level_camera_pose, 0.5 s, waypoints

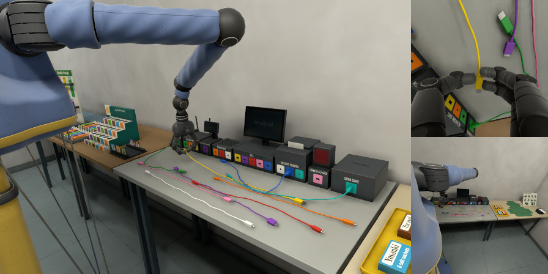R -150 507 1343, -3 99 11, -95 0 -31, 7, tips 0 -17 158, 15 9 159, -15 15 160. Base. Camera 570, -3 31 95, 100 9 0
R463627586497599511405500469007t500500500i500500500m500500500 B500500500

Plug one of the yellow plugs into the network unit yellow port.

R458627598504599511406500533000t500520488i500484491m500482491
